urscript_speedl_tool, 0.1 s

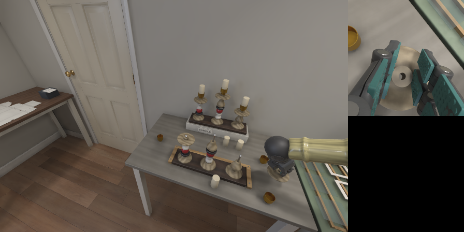R 511 588 402, 54 82 18, 31 1 -95, 27. Base. Camera 694, 0 58 82, 100 0 0

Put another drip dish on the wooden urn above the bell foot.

speedl(in_tool([-0.011, -0.130, -0.231, 0.05, 0.04, -0.06]), a=5)
rq_move(255)
set_base([0.000, 0.000, 0.00])
